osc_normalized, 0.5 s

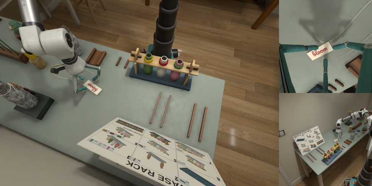R 480 -494 12, 1 -1 -100, -98 18 -1, 52, tips 0 -33 174, 28 16 174, -28 16 174. Base. Camera 846 -240 656, -41 1 -91, 7 100 -2

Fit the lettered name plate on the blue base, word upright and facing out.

[0.002, -0.003, -0.125, -0.023, -0.016, -0.004, 0.40, 0.000, 0.000, 0.000, 0.000, 0.000, 0.000, 0.000, 0.000, 0.000, 0.000, 0.000, 0.000]
